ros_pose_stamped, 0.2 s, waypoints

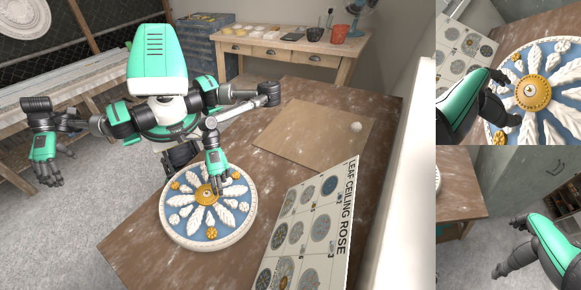R 285 -415 1020, -2 2 -100, 93 -36 -2, 96, tips 15 -12 123, 21 106 124, 4 107 126, -12 107 121, -28 104 102. L 506 30 887, 2 -1 -100, -97 26 -2, 74, tips 15 -4 124, 24 -91 126, 6 -94 125, -10 -41 66, -21 -39 59. Base. Camera 930 -107 1486, -68 27 -68, 45 89 -10
right_pose: {position: {x: 0.2845, y: -0.4145, z: 1.0204}, orientation: {x: -0.824, y: -0.567, z: 0.002, w: 0.012}}
right_gripper: {position: 0.0960}
right_thumb: {thumb_x: 0.0151, thumb_y: -0.0122, thumb_z: 0.1230}
right_index: {index_x: 0.0211, index_y: 0.1059, index_z: 0.1241}
right_middle: {middle_x: 0.0039, middle_y: 0.1067, middle_z: 0.1255}
right_ring: {ring_x: -0.0122, ring_y: 0.1069, ring_z: 0.1213}
right_little: {little_x: -0.0283, little_y: 0.1043, little_z: 0.1023}
left_pose: {position: {x: 0.5058, y: 0.0300, z: 0.8865}, orientation: {x: -0.608, y: 0.794, z: -0.008, w: 0.006}}
left_gripper: {position: 0.0735}
left_thumb: {thumb_x: 0.0154, thumb_y: -0.0039, thumb_z: 0.1244}
left_index: {index_x: 0.0235, index_y: -0.0905, index_z: 0.1255}
left_middle: {middle_x: 0.0059, middle_y: -0.0943, middle_z: 0.1252}
left_ring: {ring_x: -0.0099, ring_y: -0.0405, ring_z: 0.0658}
left_little: {little_x: -0.0210, little_y: -0.0393, little_z: 0.0593}
base: {forward: 0.0000, left: 0.0000, turn_left: 0.000}

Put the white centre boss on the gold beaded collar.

right_pose: {position: {x: 0.2845, y: -0.4140, z: 1.0206}, orientation: {x: -0.824, y: -0.567, z: 0.002, w: 0.011}}
right_thumb: {thumb_x: 0.0149, thumb_y: -0.0120, thumb_z: 0.1231}
right_index: {index_x: 0.0211, index_y: 0.1056, index_z: 0.1243}
right_middle: {middle_x: 0.0039, middle_y: 0.1065, middle_z: 0.1255}
right_ring: {ring_x: -0.0121, ring_y: 0.1067, ring_z: 0.1213}
right_little: {little_x: -0.0283, little_y: 0.1037, little_z: 0.1027}
left_pose: {position: {x: 0.5070, y: 0.0831, z: 0.8887}, orientation: {x: -0.644, y: 0.765, z: -0.007, w: 0.006}}
left_gripper: {position: 0.0612}
left_thumb: {thumb_x: 0.0154, thumb_y: -0.0095, thumb_z: 0.1243}
left_index: {index_x: 0.0235, index_y: -0.0857, index_z: 0.1254}
left_middle: {middle_x: 0.0059, middle_y: -0.0858, middle_z: 0.1251}
left_ring: {ring_x: -0.0099, ring_y: -0.0407, ring_z: 0.0657}
left_little: {little_x: -0.0215, little_y: -0.0393, little_z: 0.0585}
base: {forward: 0.0001, left: 0.0000, turn_left: 0.000}
